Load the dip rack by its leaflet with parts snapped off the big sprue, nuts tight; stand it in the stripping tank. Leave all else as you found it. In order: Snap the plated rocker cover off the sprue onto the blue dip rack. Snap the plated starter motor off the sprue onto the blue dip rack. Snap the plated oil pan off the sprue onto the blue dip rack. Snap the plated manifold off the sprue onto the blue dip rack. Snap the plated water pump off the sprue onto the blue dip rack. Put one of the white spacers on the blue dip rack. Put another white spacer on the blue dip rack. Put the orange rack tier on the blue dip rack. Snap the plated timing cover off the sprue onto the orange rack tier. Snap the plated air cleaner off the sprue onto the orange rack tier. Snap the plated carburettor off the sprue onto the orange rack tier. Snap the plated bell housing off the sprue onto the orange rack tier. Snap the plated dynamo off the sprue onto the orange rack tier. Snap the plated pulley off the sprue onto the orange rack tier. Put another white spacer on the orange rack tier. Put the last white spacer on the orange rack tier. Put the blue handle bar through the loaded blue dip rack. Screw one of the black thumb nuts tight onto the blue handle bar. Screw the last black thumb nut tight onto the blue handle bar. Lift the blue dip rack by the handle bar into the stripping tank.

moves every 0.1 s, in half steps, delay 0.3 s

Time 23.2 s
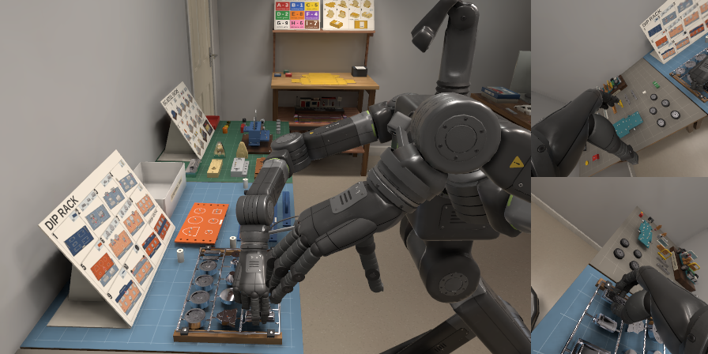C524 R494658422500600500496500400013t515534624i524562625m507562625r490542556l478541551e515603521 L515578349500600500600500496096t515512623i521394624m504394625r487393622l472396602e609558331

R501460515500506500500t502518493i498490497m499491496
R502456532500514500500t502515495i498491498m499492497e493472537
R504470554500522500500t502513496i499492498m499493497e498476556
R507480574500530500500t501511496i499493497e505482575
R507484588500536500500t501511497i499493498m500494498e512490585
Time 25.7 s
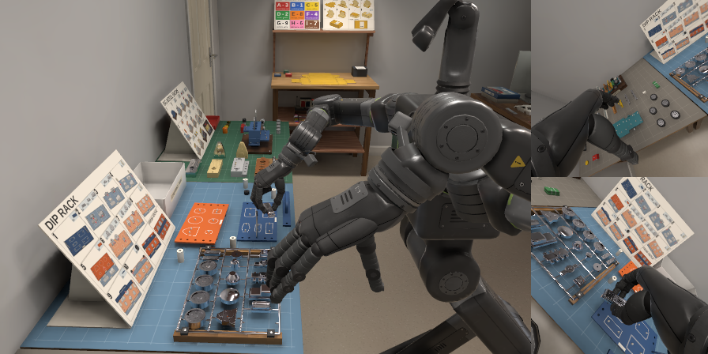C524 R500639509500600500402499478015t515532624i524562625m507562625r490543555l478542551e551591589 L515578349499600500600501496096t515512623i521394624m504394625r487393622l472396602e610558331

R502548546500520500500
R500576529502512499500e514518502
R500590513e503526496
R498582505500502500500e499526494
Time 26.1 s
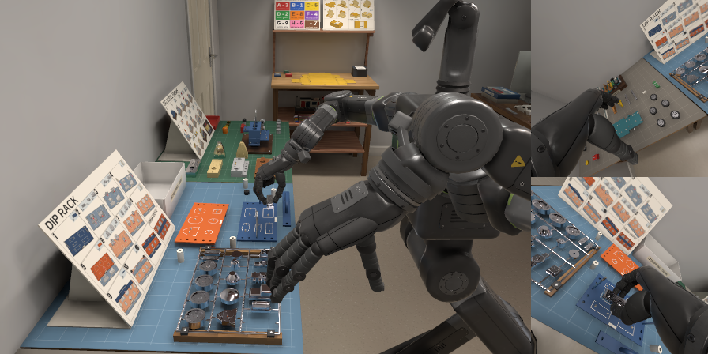C524 R501642524499600500400499500015t515532624i524562625m507562625r490543555l478542551e561589595 L515578349499600500600501496096t515512623i521394624m504394625r487393622l472396602e610558331

R498558501
R498534501
R498514501
R498506501
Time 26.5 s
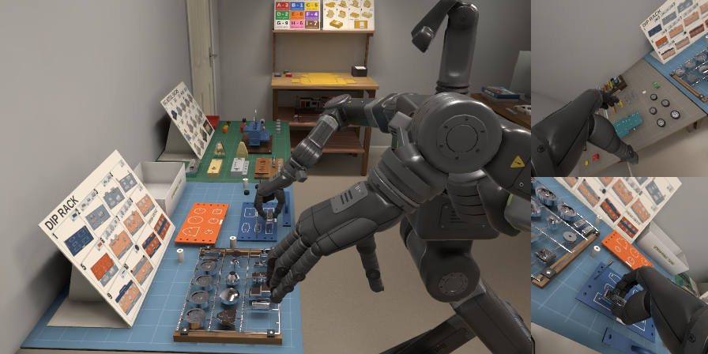C524 R501656526500600500400500503015t515532624i524562625m507562625r490543555l478542551e563594594 L515578349499600500600501496096t515512623i521394624m504394625r487393622l472396602e610558331

hold
hold
hold
hold
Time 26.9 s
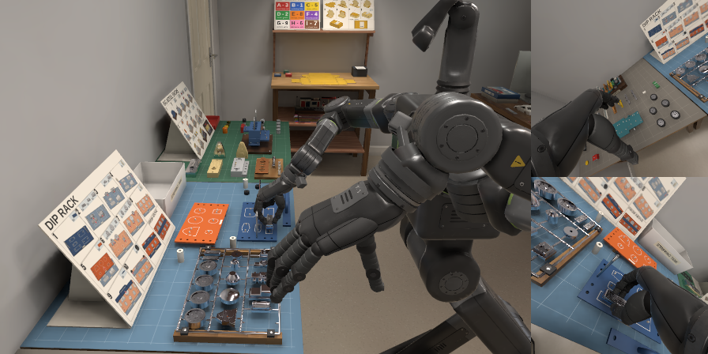C524 R501661526500600500400500504015t515532624i524562625m507562625r490543555l478542551e563596594 L515578349499600500600501496096t515512623i521394624m504394625r487393622l472396602e610558331

hold
R498500501
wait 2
R498504501
R497508499
R497512499
R498512501
R498512501
R498510501
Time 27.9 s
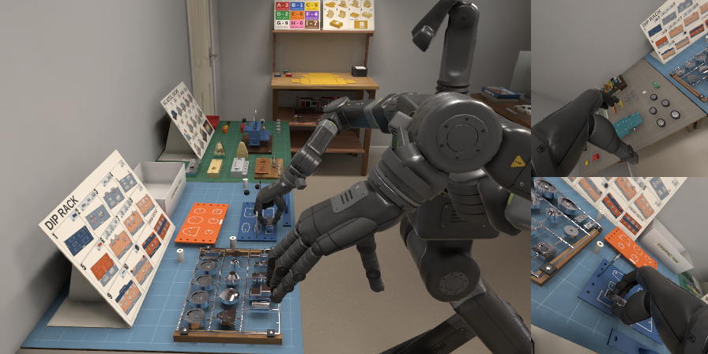C524 R501662526500600500400500504015t515532624i524562625m507562625r490543555l478542551e562596594 L515578349499600500600501496096t515512623i521394624m504394625r487393622l472396602e610558331

R498506501
hold
hold
Rt501506499i499496499
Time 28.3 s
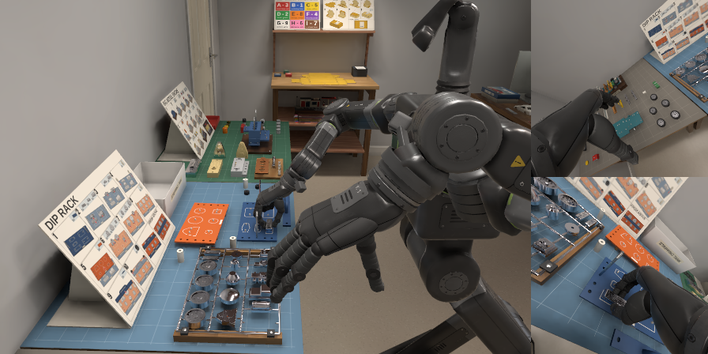C524 R501664526500600500400500504015t515532624i524562625m507562625r490543555l478542551e562597593 L515578349499600500600501496096t515512623i521394624m504394625r487393622l472396602e610558331

Rt500502500i500499500m500499500
Rt500499500i500501500m500501500
Ri500502500m500502500
Rt500498500i500502500m500502500
Rt500498500i500503500m500503500
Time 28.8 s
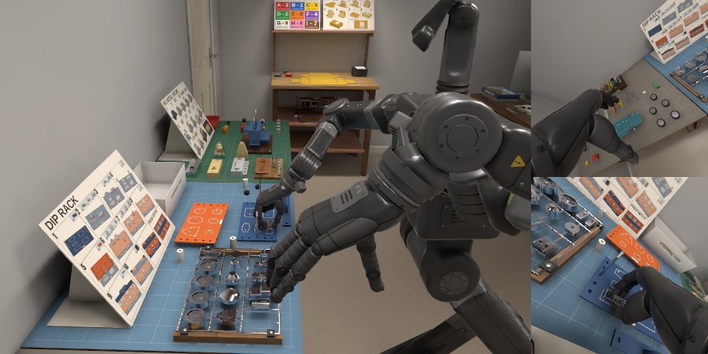C524 R501664526500600500400500504016t515531624i524563625m507562626r490543555l478542551e562597593 L515578349499600500600501496096t515512623i521394624m504394625r487393622l472396602e610558331

Rt500497500i500503500m500503500
Rt500497500m500503500r500498504l500499503
hold
Rt500498500i500501500r500498507l501498506
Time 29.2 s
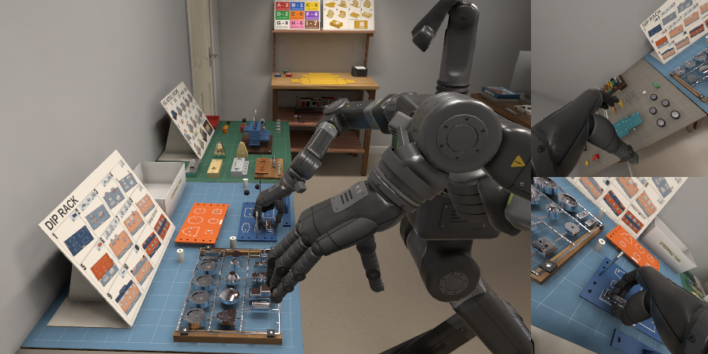C524 R501664526500600500400500504021t515529624i524565625m507565626r490543555l478542551e562597593 L515578349499600500600501496096t515512623i521394624m504394625r487393622l472396602e610558331

Rr500500504l500499503
Rr500500504
Rl500500502
Rr500500502
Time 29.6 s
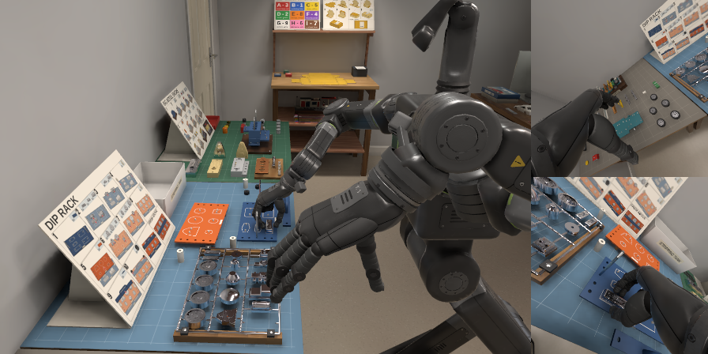C524 R501664526500600500400500504026t515527624i524567625m507568626r490541561l478540555e562597593 L515578349499600500600501496096t515512623i521394624m504394625r487393622l472396602e610558331

Rr500500502
Rl501500502
R498494501r500499501
R500484500r500499501
R498458501
R498430501
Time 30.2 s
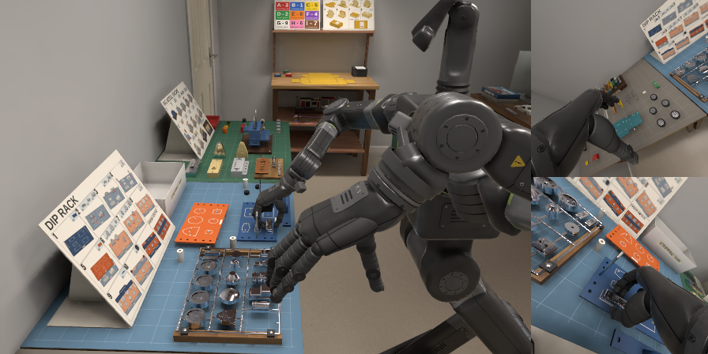C524 R501664526500600500400500504027t515526624i524568625m507568626r490541565l478539558e562597593 L515578349499600500600501496096t515512623i521394624m504394625r487393622l472396602e610558331

R498408501
R499400498500498500500
R497412488500494500500
R496438473499486498500e478476495
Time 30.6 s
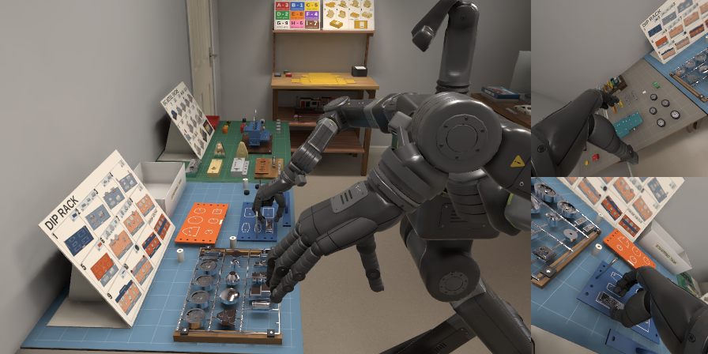C524 R501659526500600500400500504027t515526624i524568625m507568626r490540566l479539559e563595594 L515578349499600500600501496096t515512623i521394624m504394625r487393622l472396602e610558331

R495468453499476498500
R492486437500468500500
R492494428500464500500
R493500430500466500500
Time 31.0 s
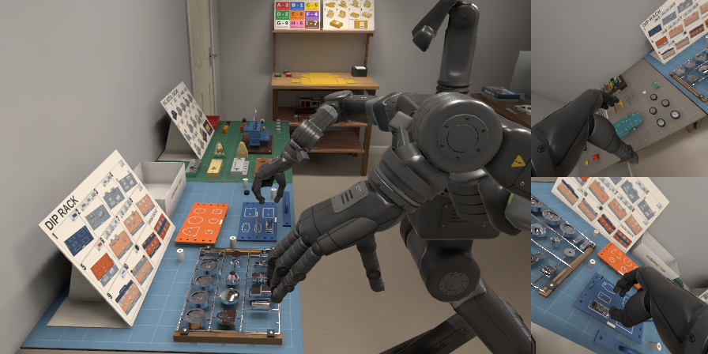C524 R501640523499600500400499500027t515526624i524568625m507568626r490540566l479539559e561589595 L515578349499600500600501496096t515512623i521394624m504394625r487393622l472396602e610558331

R494506432500466500500
R494512427500464500500
R491514422499462498500
R492516419499460498500e447512459
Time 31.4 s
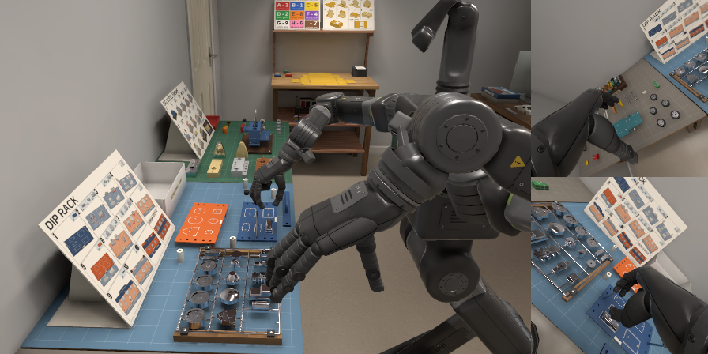C524 R500638510500600500402500478027t515526624i524568625m507568626r490540566l479539559e553590590 L515578349499600500600501496096t515512623i521394624m504394625r487393622l472396602e610558331

R491516418498458501500e448508456
R493514417498458501500
R493514417498460501500
R494514419500460500500
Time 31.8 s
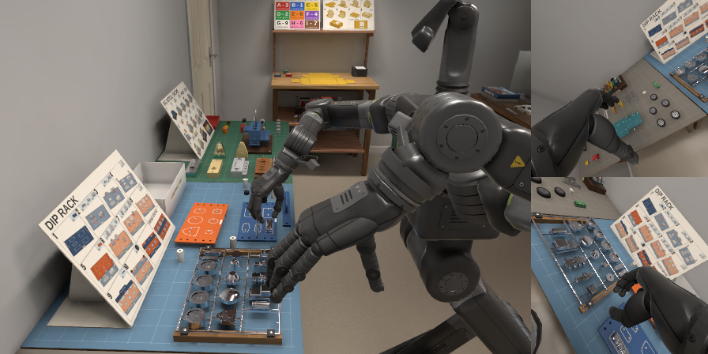C524 R499641495500600500411501454027t515526624i524568625m507568626r490540566l479539559e543593583 L515578349499600500600501496096t515512623i521394624m504394625r487393622l472396602e610558331

R492516419500460500500
R491514418498458501500
R493514417498458501500
R494514419498458501500e457500434
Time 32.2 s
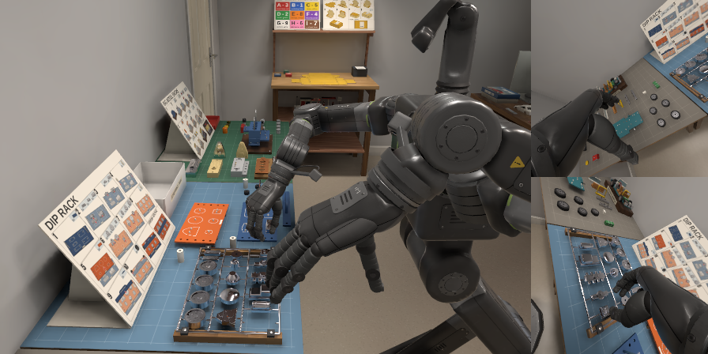C524 R498644479500600500427500432027t515526624i524568625m507568626r490540566l479539559e533596573 L515578349499600500600501496096t515512623i521394624m504394625r487393622l472396602e610558331

R494514419498460501500e460498431
R492514419498460501500
R493514417500460500500
R492514419500460500500
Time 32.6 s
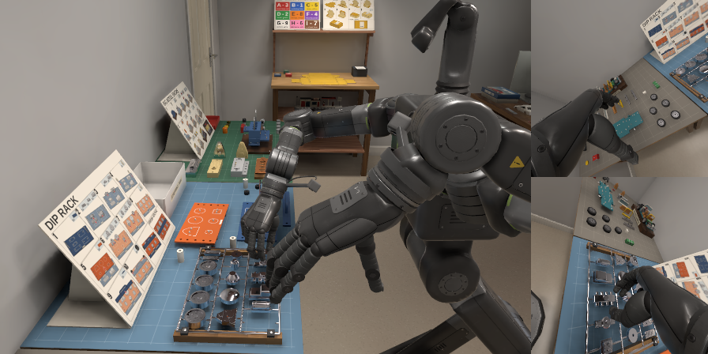C524 R497647462500600500449500414027t515526624i524568625m507568626r490540566l479539559e524597561 L515578349500600500600500496096t515512623i521394624m504394625r487393622l472396602e610558331

R493514421498462501500
R494516427498464501500
R496520440498470501500
R498526459500478500500
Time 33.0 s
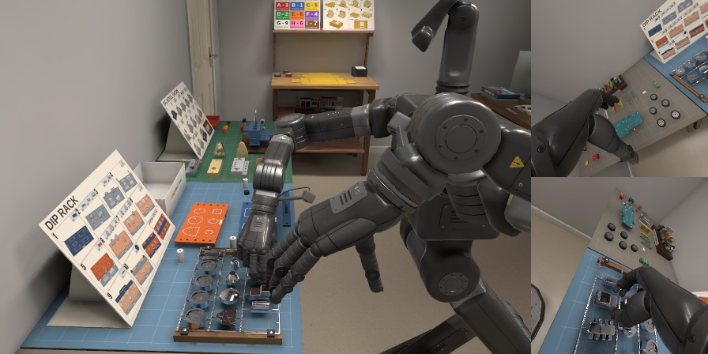C524 R495650446500600501474501403027t515526624i524568625m507568626r490540566l479539559e518597546 L515578349500600500600500496096t515512623i521394624m504394625r487393622l472396602e610558331

R499534480
R499540494498496501500
R501538502
R501528502
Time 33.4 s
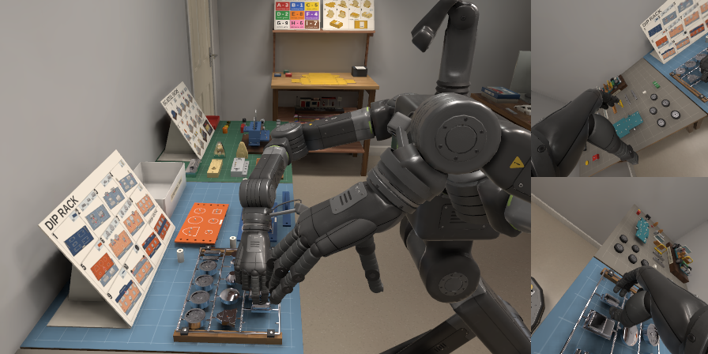C524 R494655434500600500494500400027t515526624i524568625m507568626r490540566l479539559e515600532 L515578349500600500600500496096t515512623i521394624m504394625r487393622l472396602e610558331

R501516502500500500500
hold
hold
hold
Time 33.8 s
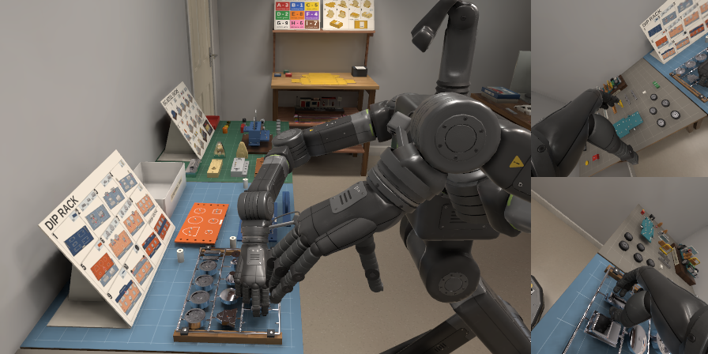C524 R494662433500600500496500400027t515526624i524568625m507568626r490540566l479539559e516604531 L515578349500600500600500496096t515512623i521394624m504394625r487393622l472396602e610558331

Rt500504501i500495500m500494500
hold
Rt500504500i500495500m500494500
Rt500506500i500495500m500494500
